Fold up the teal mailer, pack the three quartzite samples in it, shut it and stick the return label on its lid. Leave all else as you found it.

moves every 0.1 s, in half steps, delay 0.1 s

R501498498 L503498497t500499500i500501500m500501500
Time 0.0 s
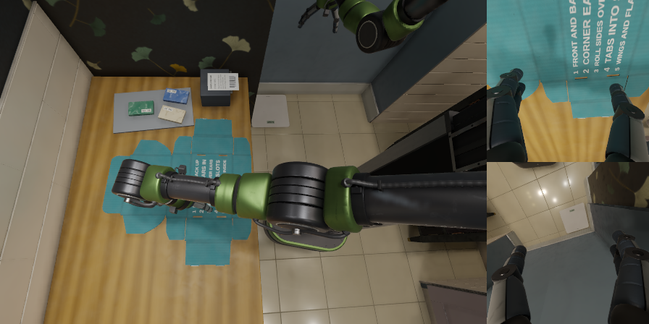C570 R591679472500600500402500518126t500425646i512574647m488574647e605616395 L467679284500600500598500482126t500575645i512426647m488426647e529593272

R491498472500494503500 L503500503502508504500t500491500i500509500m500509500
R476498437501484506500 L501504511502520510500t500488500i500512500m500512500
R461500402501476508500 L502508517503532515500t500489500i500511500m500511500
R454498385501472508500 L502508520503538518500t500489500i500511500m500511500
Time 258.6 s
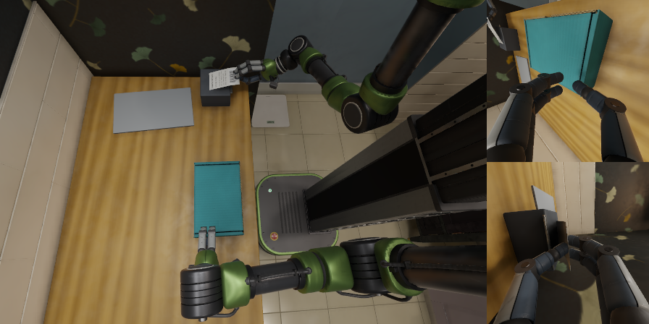C570 R507671400403504478497400499000t500493643i512506645m488506645e589624336 L487669260496574567504567426014t500516645i512485646m488485647e573626245

hold
hold
hold
R499468492500494500500t500512494i500489495m500490495
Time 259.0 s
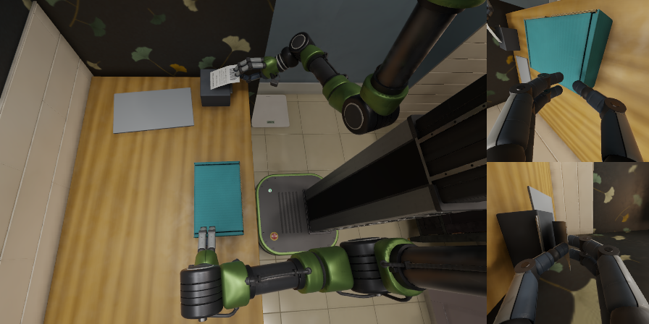C570 R507670400403503478497400499000t500493643i512506645m488506645e589624335 L486669260496574567504567426014t500516645i512485646m488485647e573626245

R496444476501488498500t500516492i500485493m500487494
R489442450503476497500t500516491m500486493
R482462424505466497500t500516491
R478480407505458497500
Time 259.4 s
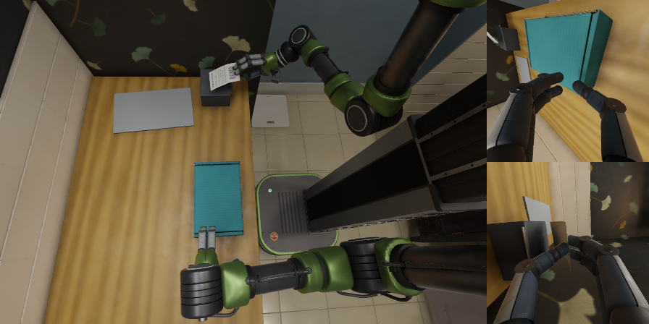C570 R505662393406505467495400497000t500494642i512506645m488506645e591624334 L486669260496574567504567426014t500516645i512485646m488485647e573626245

R477488401505454497500
R475490400505452497500
R475490400507452495500
R475490400507452495500
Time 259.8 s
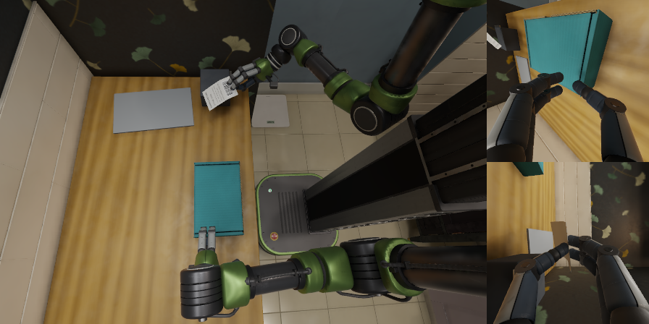C570 R500661373420510440494401492000t500494642i512506645m488506645e596624337 L486669260496574567504567426014t500516645i512485646m488485647e573626245

R475490400505452494500
R474490402505452494500
R475490400505452494500
R477490399507452495500
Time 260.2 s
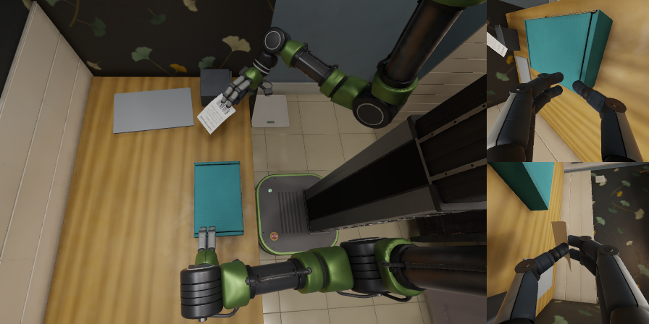C570 R497659357438514423493401487000t500494642i512506645m488506645e597625344 L486669260496574567504567426014t500516645i512485646m488485647e573626245

R481492400507452495500
R484494399507454495500
R487498399507454495500
R488498397505454494500
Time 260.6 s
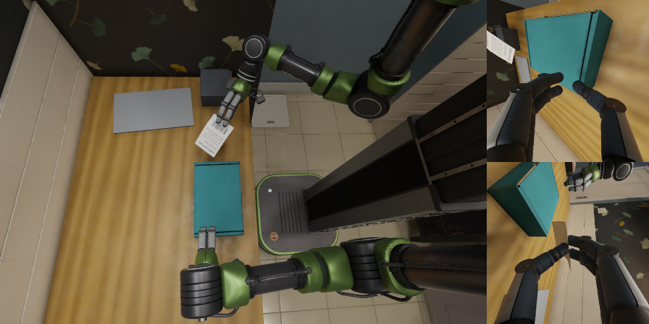C570 R494659340461519410494402482000t500494642i512506645m488506645e593626351 L486669260496575567504567426014t500516645i512485646m488485647e573626245

R489498399505452494500
R489498399505452494500
R488498397507452495500
R488498397507454495500
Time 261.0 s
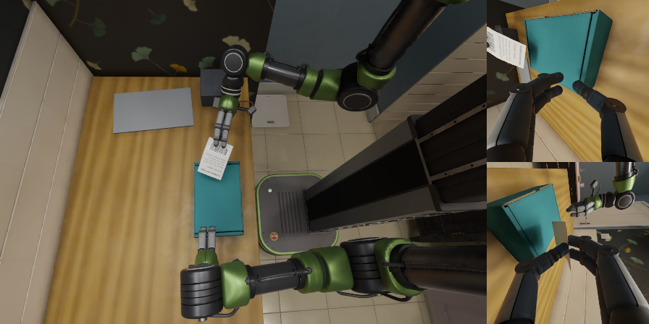C570 R492659320492524403497403477000t500494642i512506645m488506645e584627356 L486669260496575567504567426014t500516645i512485646m488485647e573626245

R489498396507454495500
R489496396507454495500
R490498402507456495500
R493510430511468496500i500485492m500485493
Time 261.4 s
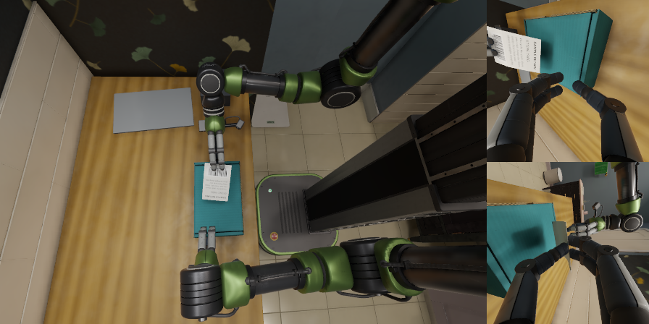C570 R491659304515527405501404473000t500494642i512506645m488506645e569626356 L486669260496575567504567426014t500516645i512485646m488485647e573626245

R497524462517482498500 L502500504
R502534488520494501500 L501500527
R503536503522500502500 L501500552
R501536511520500501500 L500500572
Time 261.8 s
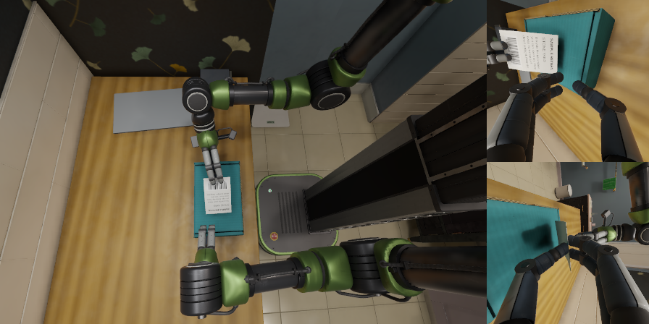C570 R491664300523536410502407463000t500494642i512506645m488506645e565626355 L486670264496574567504567426014t500516645i512485646m488485647e574626246

R500536516519500502500 L500502580
R499536517520500501500 L498506581
R500536516522500502500 L497510580
R501536514524500502500 L498518576
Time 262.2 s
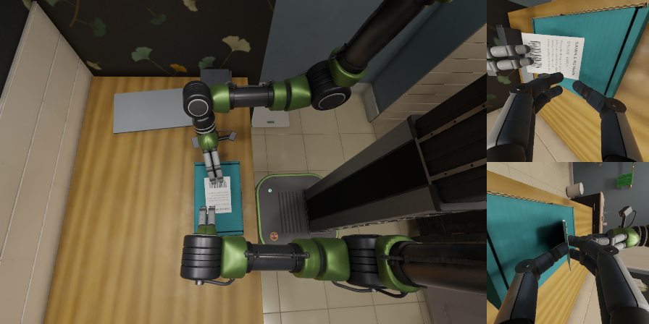C570 R490671303523548415503413451000t500494642i512506645m488506645e564625354 L485671279496575566504566425014t500516645i512485646m488485647e573626247

R501534511524500502500 L500526570
R502524507519500502500 L501530550
L500532528
L501530511
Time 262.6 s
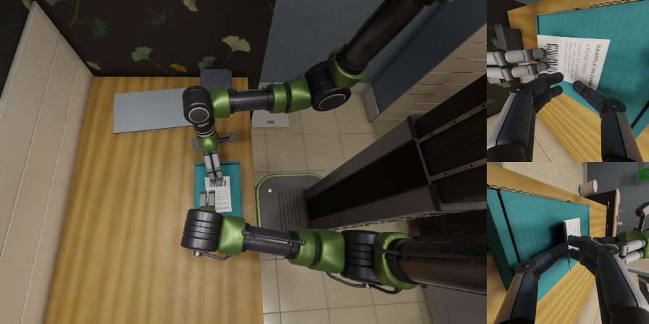C570 R490676304522556420504418443000t500494642i512506645m488506645e564625354 L485676287496575567504567426014t500516645i512485646m488485647e572626249

Rt500512494i500488494m500489494 L502526504
R502498501t500504498i500496498m500496498 L502518501
R500496500t500499500i500501500m500501500 Lt500504502
R501494498t500498500i500502500m500502500 Lt500507503
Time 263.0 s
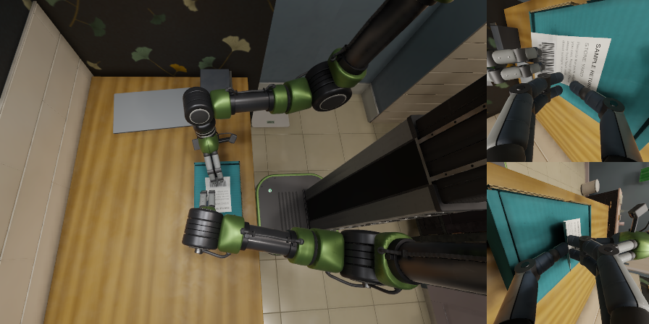C570 R491675304522557421504418443000t500493643i512507645m488507645e564625354 L485678287496575567504567426008t500511643i512485646m488485647e572626249

R500492497t500499500i500501500m500501500 Lt500508503
R501492496t500499500i500501500m500501500 Lt500510504
Rt500497500i500503500m500503500 Lt500511504
R500496503t500497500 Lt500512504
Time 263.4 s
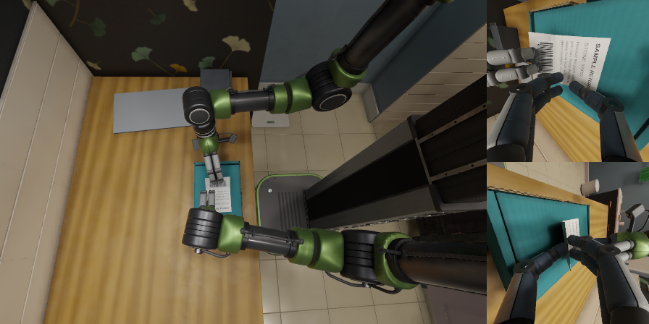C570 R491674303522557421504418443000t500491643i512508645m488508645e564625354 L485678287496575566504567425009t500511643i512485646m488485647e572626249

R500498510t500497500m500502500 Lt500513504
R500498518 Lt500514505
R500498526 Lt500515505
R501498534 Lt500516505
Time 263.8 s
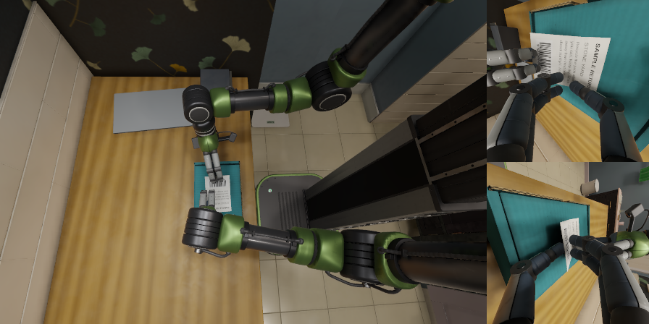C570 R490674306522556420504418443006t500487644i512510645m488510645e564625354 L485678287496574567504567426009t500511644i512485646m488485647e571626249

R501496537 Lt500517505
R502496530t500502499 L506508499t500518505
Lt500519505
Rt500500501i500503501m500503501 Lt500519505
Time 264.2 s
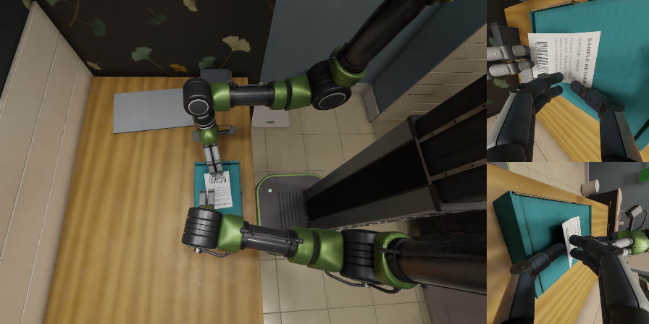C570 R490674310522556420504418443005t500488643i512510645m488510645e564625355 L485678287496574567504567426010t500512644i512485646m488485647e571626249

Rt500497502m500504501 Lt500519505
Ri500504501 Lt500520505
Rt500497502 Lt500521505
Rm500502501
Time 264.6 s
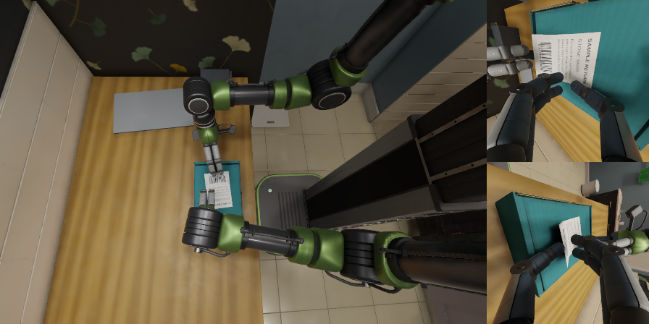C570 R490674310522557420504418443012t500485645i512514646m488514646e564625355 L485678287496574567504567426011t500513645i512485646m488485647e571626249

Lt500522505
Rt500499500 Lt500523505
R499500507
R499500514 Lt500524505
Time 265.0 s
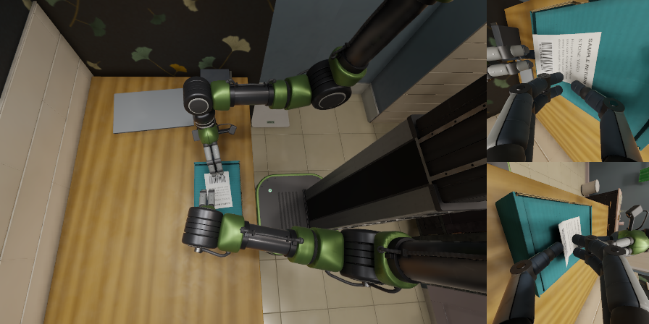C570 R490674311522557420504418443014t500484645i512515646m488515647e564625355 L485678287496574567504567426011t500513645i512485646m488485647e571626249

R499498520
R501498521 Lt500525505
hold
R501500508
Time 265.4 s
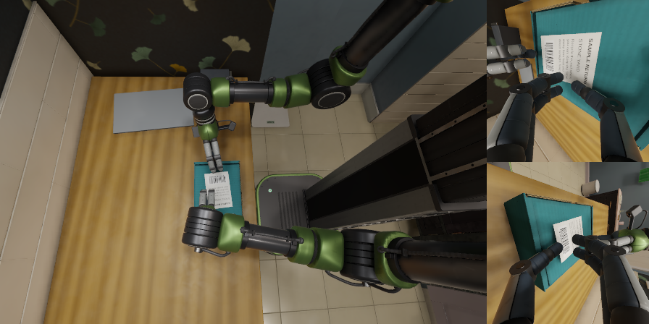C570 R490674314522556420504418443014t500484645i512515646m488515647e564626355 L485677288496574567504567426012t500514645i512485646m488485647e571626249

Lt500526504
hold
Lt500527504
hold
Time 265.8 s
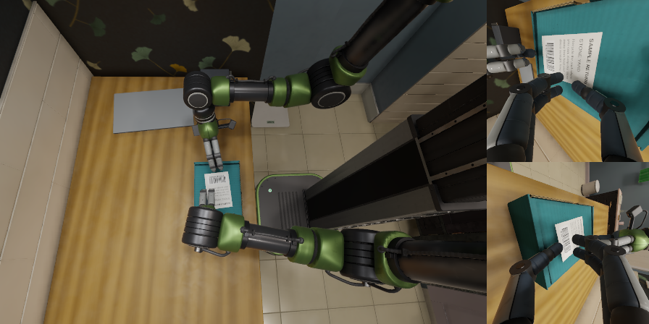C570 R490674315522556420504418443014t500484645i512515646m488515647e564625356 L485677288496574567503567426013t500515645i512485646m488485647e571626249

hold
Lt500527505
R498500496
hold
Lt500527505
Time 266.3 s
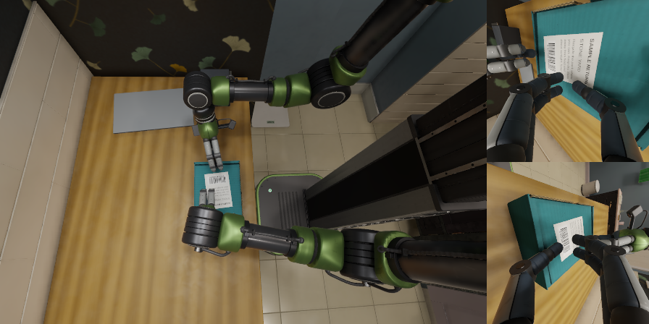C570 R490674314522556420504418443014t500484645i512515646m488515647e564625355 L485677288496574567503567426013t500515645i512485646m488485647e571626249

hold
hold
R514494489512508504500 Lt500528505
R525486479524514512500
R535482472530518517500
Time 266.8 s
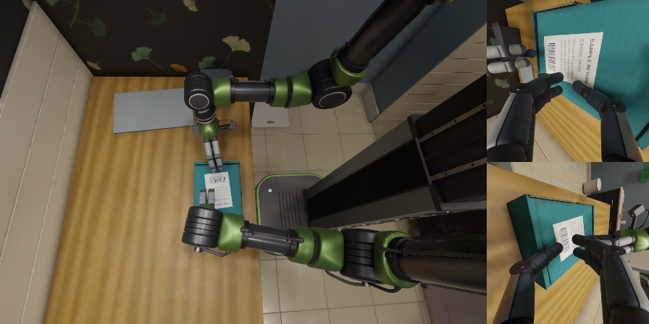C570 R491673313518561423504421438014t500484645i512515646m488515647e568626355 L485677288496574567503567426013t500516645i512485646m488485647e571626249

R538480466532520518500
R530480447524516515500
R521484424515510510500
R511500404
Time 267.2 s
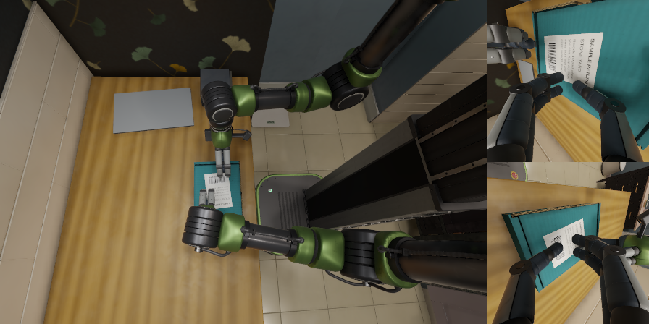C570 R497670303504574433504433426014t500484645i512515646m488515647e576627355 L485677288495574567503567426014t500516646i512485646m488485647e571626249

R506518397
R504532416
R504538444 Lt500528504
R501536473 L505514497
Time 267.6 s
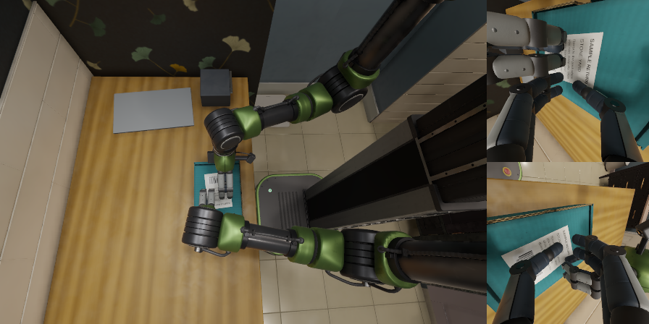C570 R497675291504574433504433426014t500484645i512515646m488515647e573627353 L485677288496574567503567426014t500516645i512485646m488485647e571626249

R500532490 L505512494
R500522513 L505512491
R499512530 L505512484
R500508544 L506512479
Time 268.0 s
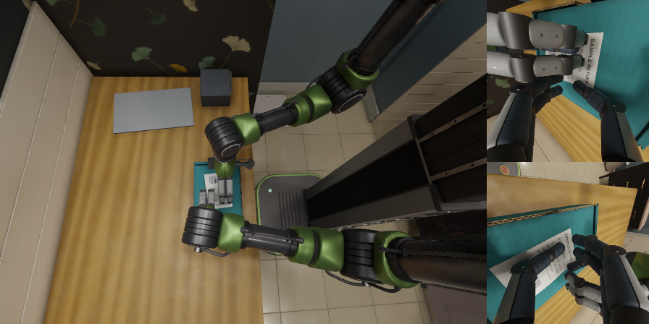C570 R497678292504574433504433426009t500489644i512515646m488515647e574627353 L485677287496574567503567426014t500516646i512485646m488485647e571626249

R499506548t500494502 L506512477
R500504551t500492503 L506514477
R498504553t500491503 L506514477
R498504553t500490504 L506514477
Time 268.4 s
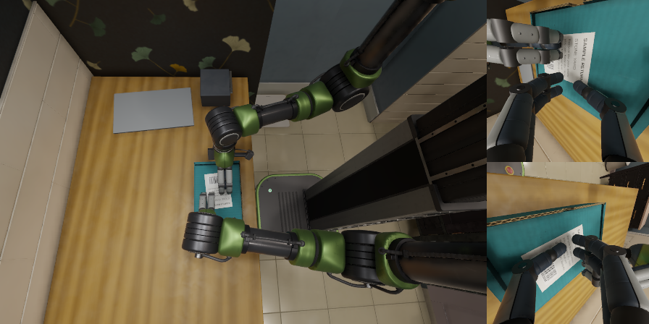C570 R497678300504574433504432426009t500489644i512515646m488515647e576627355 L485677285496574567503567426015t500517646i512485646m488485647e572626248

R498504553t500489504 L506514477
R500504551t500488504 L506514477
R501504550t500487504 L505512478t500526504
R501500537t500487504 L504510483
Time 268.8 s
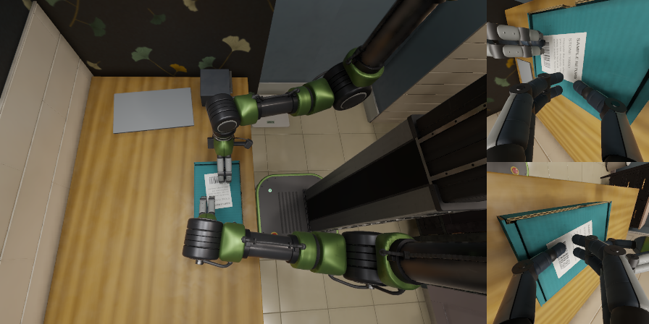C570 R496678308504574432505432426009t500488644i512515646m488515647e578627356 L485677282496574567503567426015t500517646i512485646m488485647e572626248

R501492524t500486504 L506504487
R500480513t500486503 L504490488
R501472508t500487503 L504480488
R501476506 L504482488t500521502
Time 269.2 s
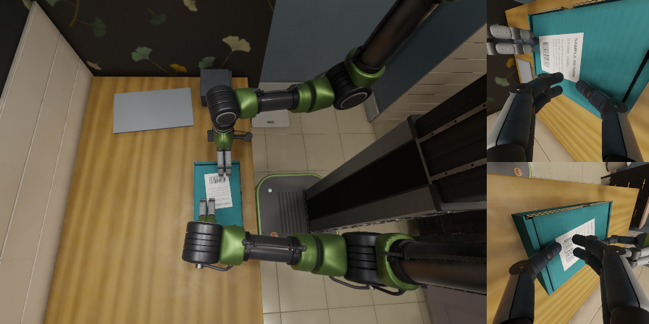C570 R496675311504574433504433426023t500475648i512515646m488515647e578627356 L485674280496574567504567426026t500528649i512485646m488485647e573626248

R503484503t500500499 Lt500514501
Rt500508498 Lt500508501
Rt500509498 Lt500502500
Rt500507499 L504502498t500499500
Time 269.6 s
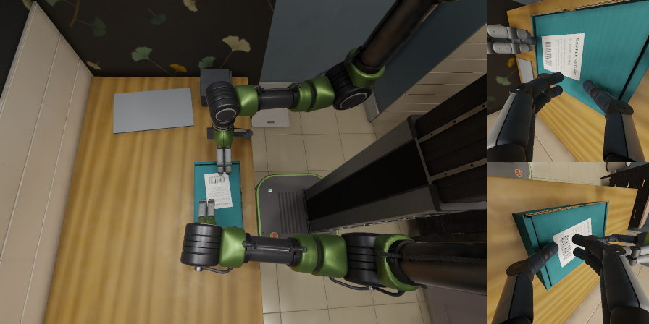C570 R496674312504574433504433426017t500480646i512515646m488515647e579627356 L485673279496574567504567426030t500532649i512485646m488485647e573626248

Lt500495499
Rt500502499 Lt500493499
Lt500489498
R503500503 L503500500t500489498
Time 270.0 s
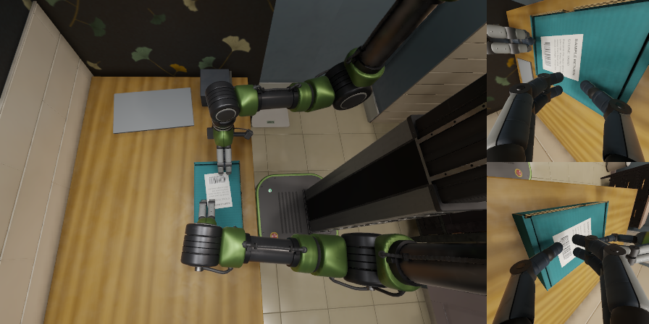C570 R496674312504574433504433426014t500484645i512515646m488515647e579627356 L485674279496574567504567426023t500525648i512485646m488485647e573626248

Lt500491498
hold
L502500501
hold
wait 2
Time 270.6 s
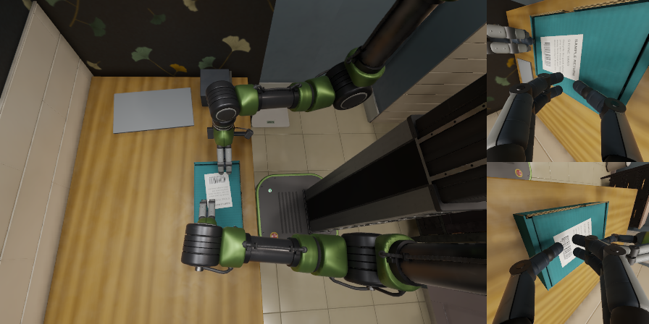C570 R496674312504574433504433426013t500484645i512515646m488515647e579627356 L485674279496574567504567426014t500516646i512485646m488485647e573626248

R484468523497500500500t500491500i500509500m500509500 L518482471503500500500t500508500i500492500m500491500
R472440547494500501500t500483500i500517500m500517500 L535462441504500501500t500517500i500483500m500483500
R474432577492500507500t500476500i500524500m500523500 L550450419506500499500t500524500i500476500m500476500
R494446596491500514500t500474500i500526500m500526500 L552448411506500502500t500526500i500473500m500474500
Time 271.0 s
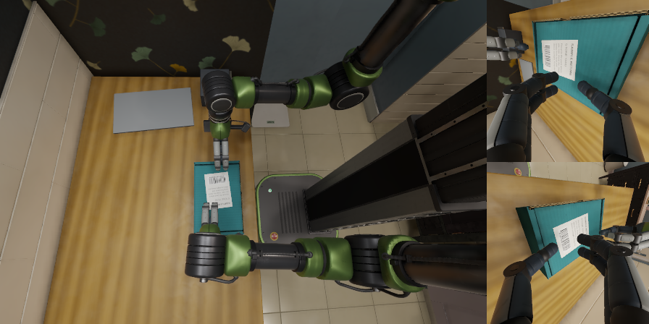C570 R492667318503572431505431428044t500468646i512530647m488530647e576627356 L490669272496573568504568427045t500532646i512470647m488470647e577627247

R510462611491500521500t500473500i500527500m500527500 L548456405505500509500t500526500i500473500m500473500
R520472612492500522500t500476500i500528500m500528499 L542466400505500517500t500527500i500473500m500475500
R517482581496500517500t500474500i500526500m500528499 L536474395504500521500t500526499i500474500m500473499
R512492543i500515500 L532478397504500521500t500516499i500485500m500481499
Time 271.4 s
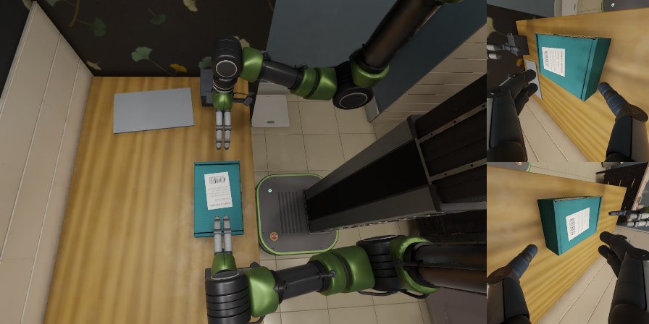C570 R494661336495569428513428431112t500435646i512565647m488565647e583627357 L497663255490570570499571429113t500566646i512435647m488437648e585627246

Rt500490499i500509499 L524486426t500509499i500491499
Rm500502500 L512492460501500508500
hold
hold
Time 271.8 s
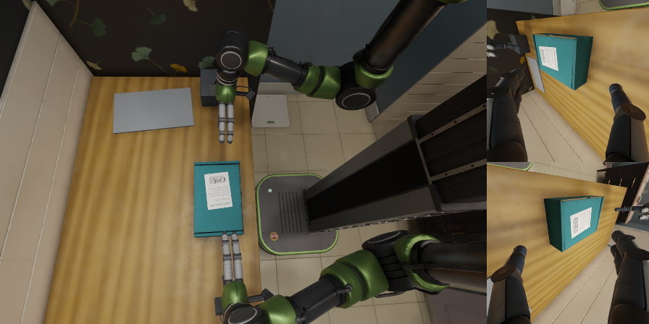C570 R494661338494569428514429431126t500425645i512573647m488574647e584627356 L499661246486569571494571430126t500575645i512427647m488426646e588627247

Ri500501500 Li500499500
hold
L503500500
hold
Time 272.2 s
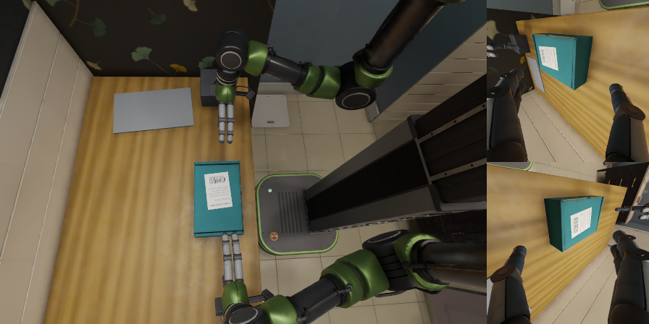C570 R494661338494569428514429431126t500425645i512574646m488574647e584627356 L500661246486569571494571430126t500575645i512426646m488426646e588627247

hold
hold
hold
hold
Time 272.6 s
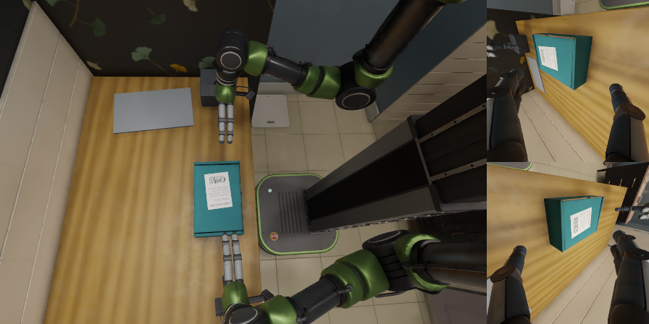C570 R494661338494569428514429431126t500425645i512574647m488574647e584627356 L500661246486569571494571430126t500575645i512426647m488426646e588627247

hold
hold
hold
hold
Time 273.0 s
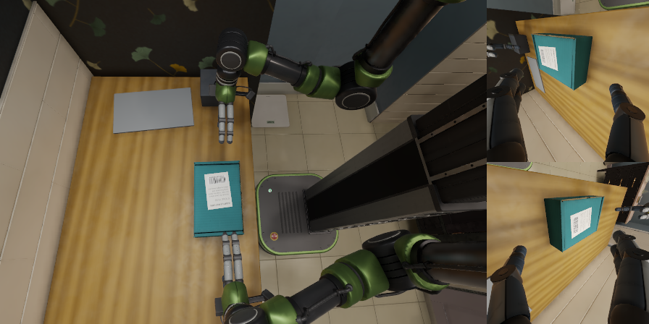C570 R494661338494569428514429431126t500425645i512574647m488574647e584627356 L500661246486569571494571430126t500575645i512426647m488426646e588627247

done
